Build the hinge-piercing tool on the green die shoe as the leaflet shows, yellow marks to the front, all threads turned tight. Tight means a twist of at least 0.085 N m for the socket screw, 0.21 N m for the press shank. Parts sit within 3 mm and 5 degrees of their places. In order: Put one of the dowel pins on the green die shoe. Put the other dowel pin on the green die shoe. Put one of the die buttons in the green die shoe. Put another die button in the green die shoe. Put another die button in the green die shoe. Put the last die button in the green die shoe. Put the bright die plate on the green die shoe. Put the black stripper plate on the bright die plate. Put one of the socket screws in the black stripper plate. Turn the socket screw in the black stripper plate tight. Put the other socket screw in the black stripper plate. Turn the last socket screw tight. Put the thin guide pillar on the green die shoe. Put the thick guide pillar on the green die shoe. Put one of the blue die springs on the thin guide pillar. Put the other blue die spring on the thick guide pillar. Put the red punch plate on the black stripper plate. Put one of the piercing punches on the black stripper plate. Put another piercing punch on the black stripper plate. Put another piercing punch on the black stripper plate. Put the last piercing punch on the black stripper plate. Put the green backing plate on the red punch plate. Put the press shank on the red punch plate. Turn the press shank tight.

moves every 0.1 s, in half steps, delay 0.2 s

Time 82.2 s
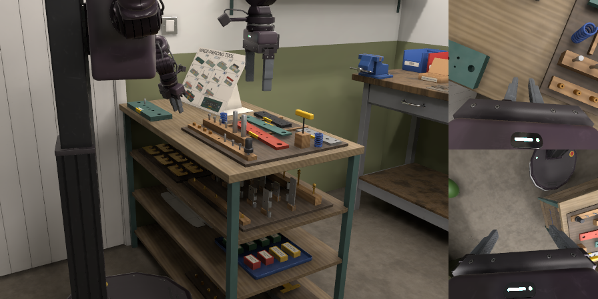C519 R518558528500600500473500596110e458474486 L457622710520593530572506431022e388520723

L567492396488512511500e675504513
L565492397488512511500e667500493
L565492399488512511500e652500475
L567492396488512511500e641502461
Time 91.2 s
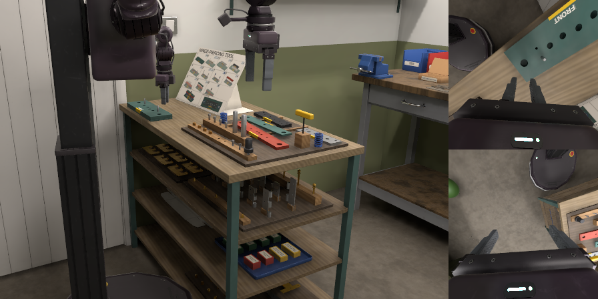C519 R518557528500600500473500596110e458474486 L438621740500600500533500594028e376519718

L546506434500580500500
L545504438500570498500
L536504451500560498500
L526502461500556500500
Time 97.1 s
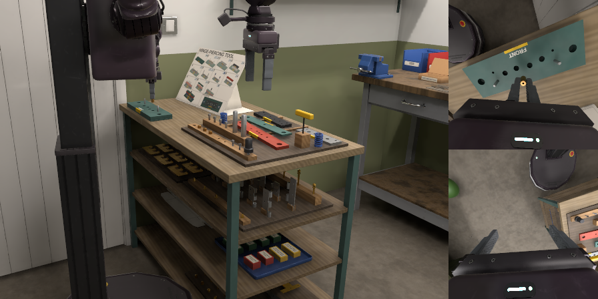C519 R518557528500600500473500596110e458473486 L413622777500600500477500597013e379521720

L470510523502466502500
L482512512
L493508504500498500500
hold
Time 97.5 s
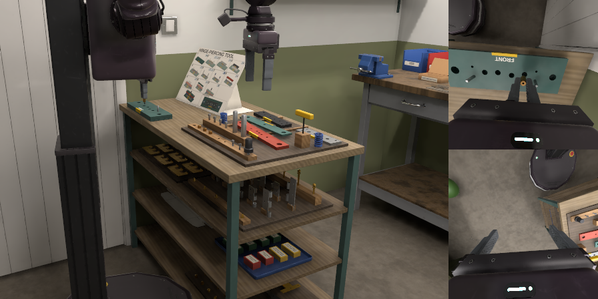C519 R518557528500600500473500596110e458473486 L406625784500600500450500587013e382521721

hold
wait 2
L499498496
hold
L499496496
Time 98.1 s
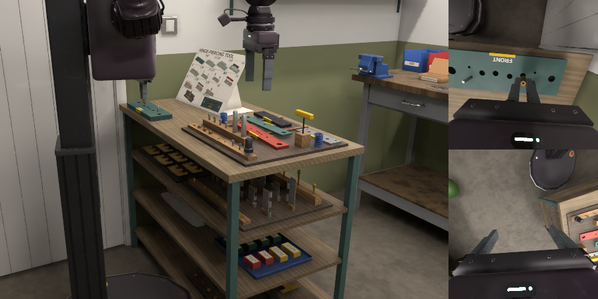C519 R518557528500600500473500596110e458473486 L405625784500600500450500587013e383521721

hold
hold
hold
L498508498
L498516498
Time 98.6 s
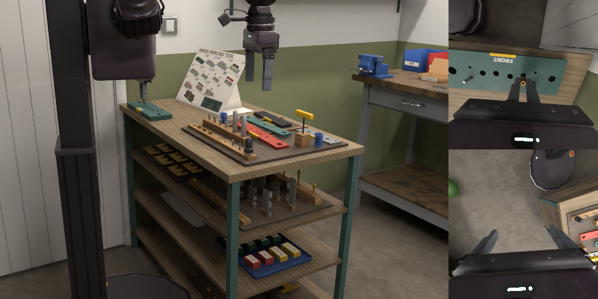C519 R518557528500600500473500596110e458473486 L405625784500600500450500587013e383521721

L500514498
L500512498
L500512498
L500514498
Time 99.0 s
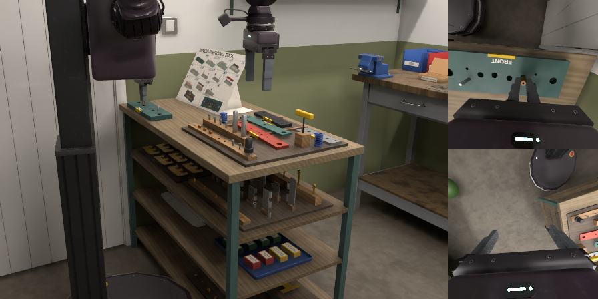C519 R518557528500600500473500596110e458473486 L405628784500600500450500587013e385522722

L497516497
L500516498
L500510498
hold
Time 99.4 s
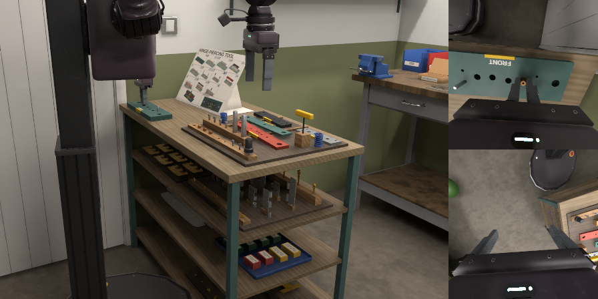C519 R518557528500600500473500596110e458473486 L405632784500600500450500587013e387522723

hold
hold
L497502497500500500513
hold
hold
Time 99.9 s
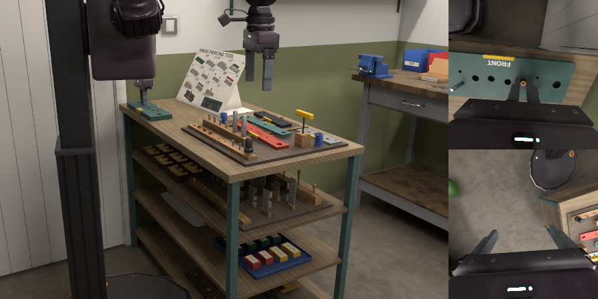C519 R518558528500600500473500596110e458473486 L405633784500600500450500587013e387522723

hold
hold
L500498498
L502486498
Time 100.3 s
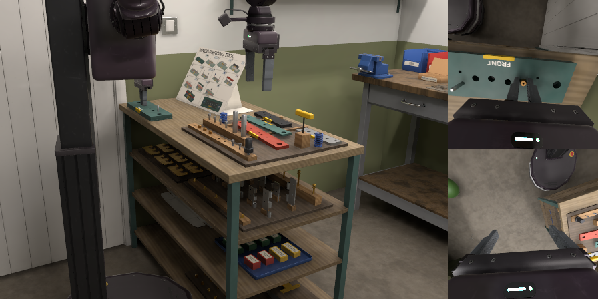C519 R518558528500600500473500596110e458473486 L405633784500600500450500587026e387522723

L502466498
L506450488500506500500
L513444475500516500500
L529454454500538500503
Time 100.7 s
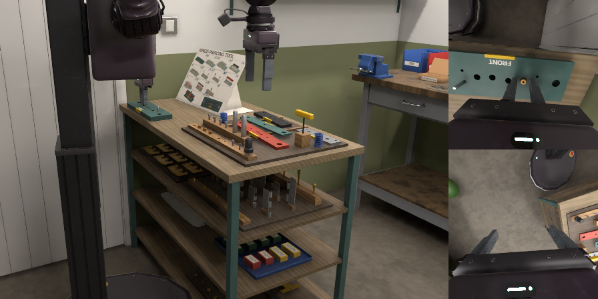C519 R518557528500600500473500596110e458473486 L406628783500600500450500587026e383521721

L549474429500568500500
L564492411500586500500
L568502404500592500500
L571504399500592500500
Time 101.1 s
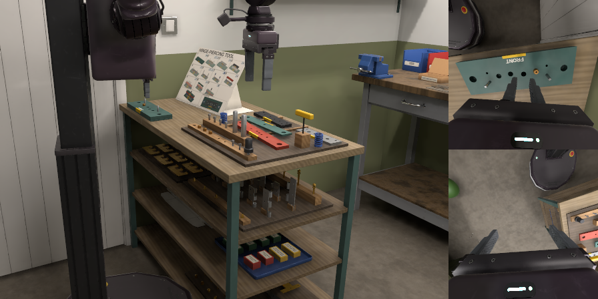C519 R518557528500600500473500596110e458473486 L414621772500600500487500599029e374519717

L572504395498588500500
L574504395498584500500e510502510
L574504395500578498500
L571504399500574498500
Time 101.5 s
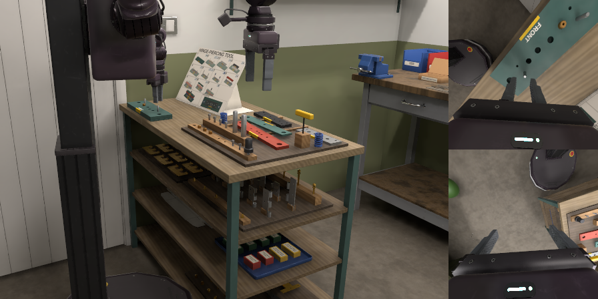C519 R518557528500600500473500596110e458473486 L430622750499600500553500585029e375517717

L565504407500572500500
L558502415500574500500
L557502419498582500500
L556504422498588500500
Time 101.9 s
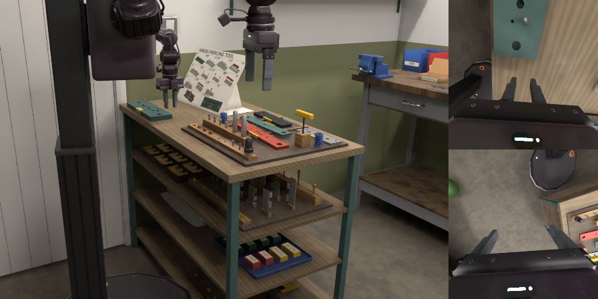C519 R518558528500600500473500596110e458473486 L446623728500600501591500542029e383518722

L557504419500592500500
L560502414500592498500
L562502412500592498500
L558504415500586500500e597514513
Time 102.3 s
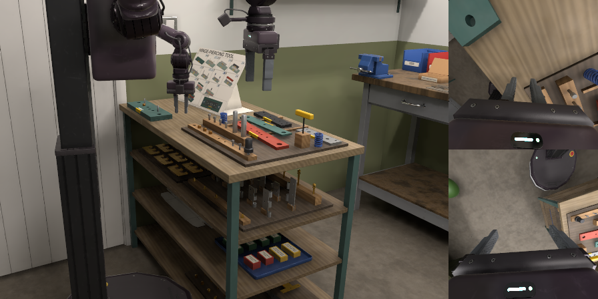C519 R518558528500600500473500596110e458473486 L459624711500600500597500474029e398521726

L555504420500578500500e602508505
L547500436500562500500
L529500456500542500500
L515500476500524498500
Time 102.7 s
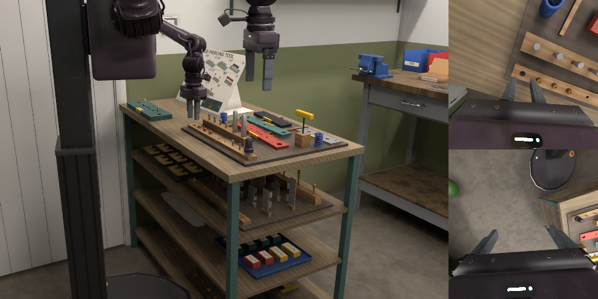C519 R518558528500600500473500596110e457474486 L472625692500600500563500422029e418523728

hold
hold
hold
hold
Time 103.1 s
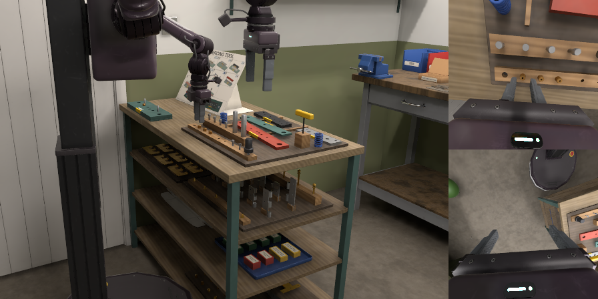C519 R518558527500600500473500596110e457474486 L475625688500600500550500413029e422524727

hold
hold
L498500500
hold
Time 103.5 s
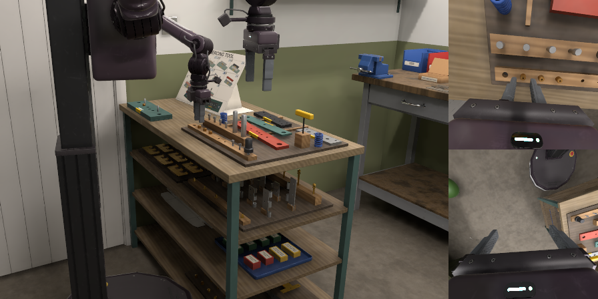C519 R518558527500600500473500596110e457474486 L476625688500600500550500413029e422524727

L498500500
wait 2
L498512500
L498524500
L498524500
L500520500500500500471
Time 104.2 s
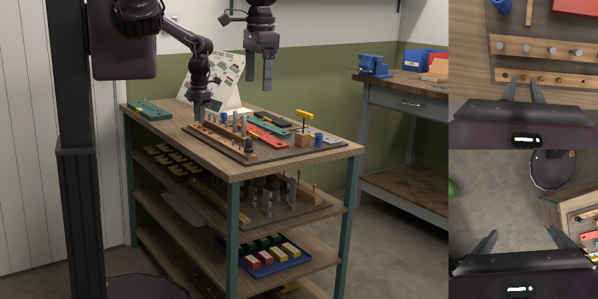C519 R518558527500600500473500596110e457474486 L476627688500600500550500413029e422525727

L500512498
hold
hold
L498498500
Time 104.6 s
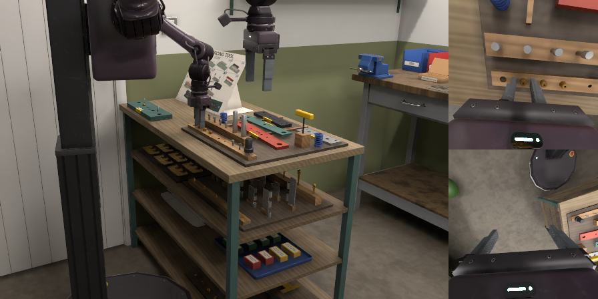C519 R518558528500600500473500596110e457474486 L476631688500600500550500413029e423526727

hold
L498496500
L498486500
L498476500
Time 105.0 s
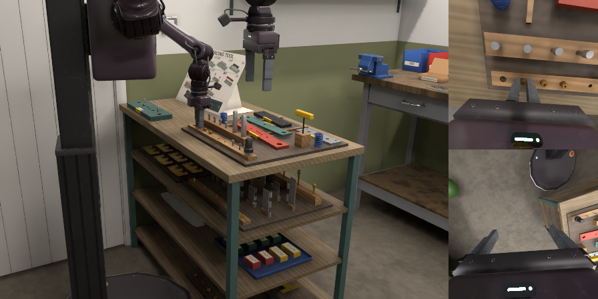C519 R518558527500600500473500596110e457474486 L476631688500600500550500413013e423526727

L498464500
L497456503
L490454510500494500500
L481456523500484500500
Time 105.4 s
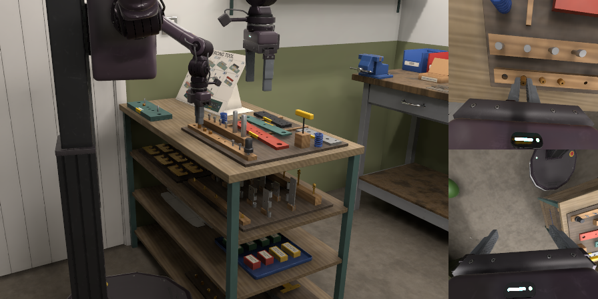C519 R518558527500600500473500596110e457474486 L476625689501600500550500413013e420524727

L465466543500456502500
L453480562500430500500
L443494575498418500500
L439500582500414500500
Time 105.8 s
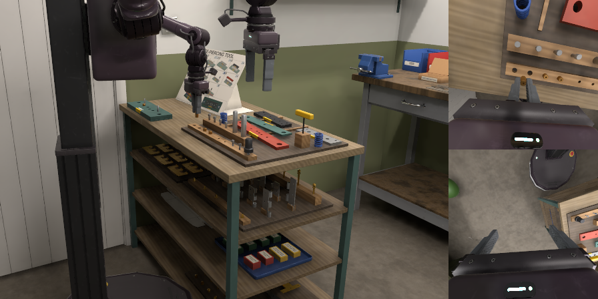C519 R518558527500600500473500596110e457474486 L470617696500600500569500428013e407521728

L437502584500412500500
L435504585500414500500
L437502584500414502500
Re502498500 L437500584502414502500e443500476
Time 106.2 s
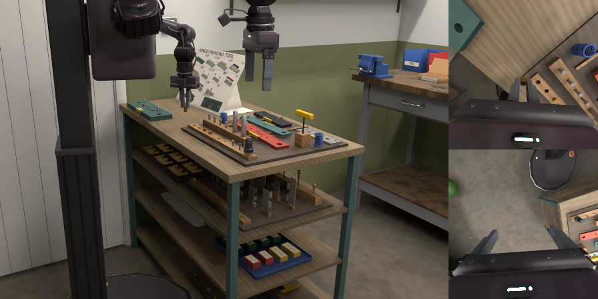C519 R518558528500600500473500596110e457474486 L457617714500600499599500486013e388519723

L437502584502414500500
L437502584500414500500
L435502583500414500500
L437500584502414500500e476502487
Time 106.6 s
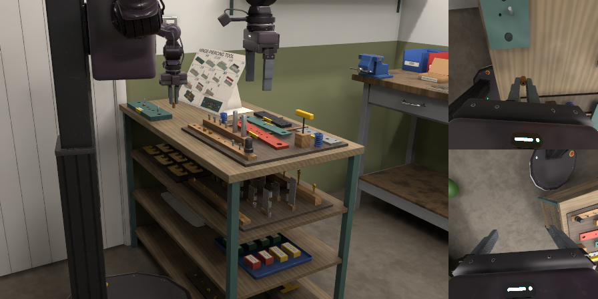C519 R518558528500600500473500596110e458473486 L443617733500600500586500551013e376518718

L437500584502414500500e484510491
L437502582500414500500e493508497
L435502583500414502500e500508498
L439500582500414502500
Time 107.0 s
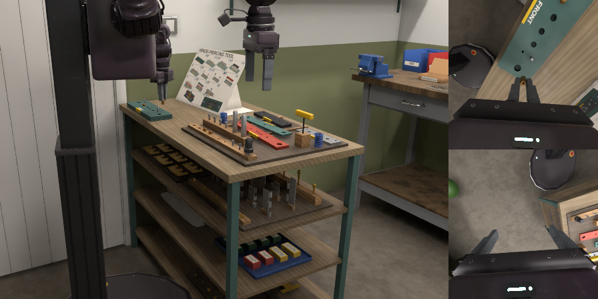C519 R518557528500600500473500596110e458473486 L429618752500600500536500593013e372519716

L442502577500416500500
L448506569502422500500
L461512552502444500500
L475518533502466500500
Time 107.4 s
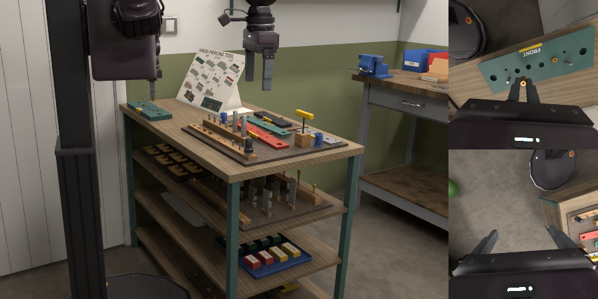C519 R518557528500600500473500596110e458474486 L415619772500600499465501594013e375520717

L486522518502482502500
L491522506
L496514501500500500500
hold
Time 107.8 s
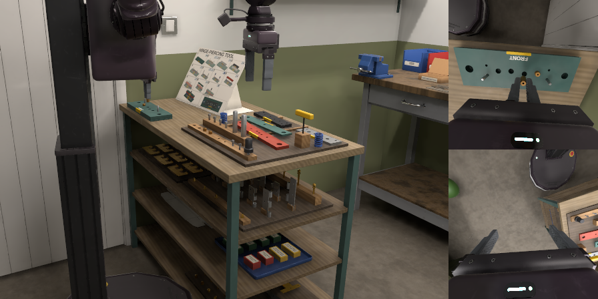C519 R518557528500600500473500596110e458474486 L411624777500600500450500587013e379521719

hold
hold
hold
hold
L499496496
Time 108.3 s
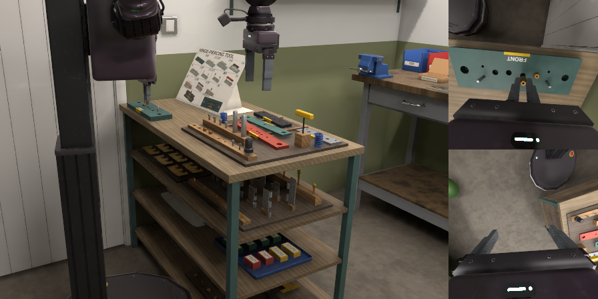C519 R518557528500600500473500596110e458474486 L411625777500600500450500587013e379521720

L499496494
hold
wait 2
L500508498
L498516498
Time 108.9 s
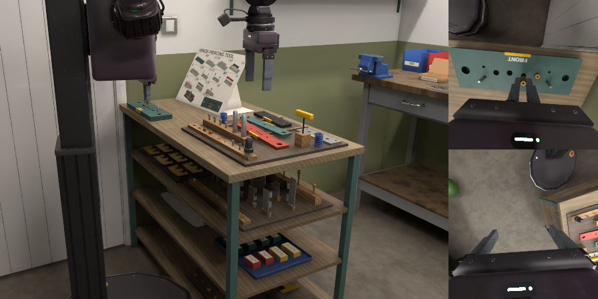C519 R518557528500600500473500596110e458474486 L411625777500600500450500587013e379521719

L498514500
L500512498
L500512498
L500514498
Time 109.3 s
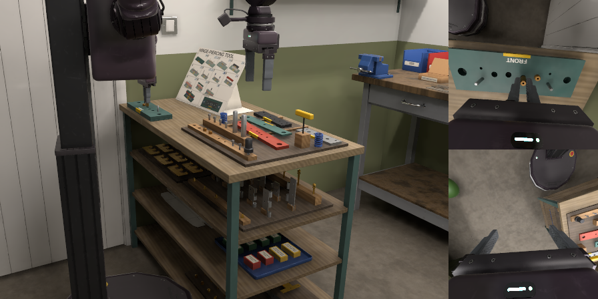C519 R518557528500600500473500596110e458474486 L411628777500600500450500587013e381521720

L500516498
L500516498
L497510497
hold
